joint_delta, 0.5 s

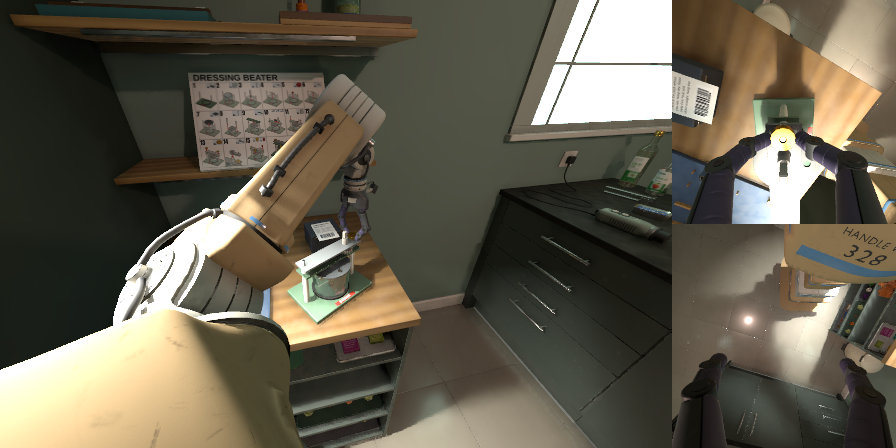R joints 170 19 -118 103 -84 71 68, 256 -203 425, 0 0 -100, 0 100 0, 126, tips 0 -74 146, 0 74 147. L joints 122 21 123 66 58 44 -78, 398 580 169, 0 0 -100, 23 -97 0, 25, tips 0 20 145, 0 -21 146. Torso joints 534. Base. Head 61 31. Camera 62 80 567, 42 75 -52, 87 -49 0

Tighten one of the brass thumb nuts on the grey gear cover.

R499501501502501499502500i500500500 L451499421441630441112504t500503500i500498500 B500500500 E500499
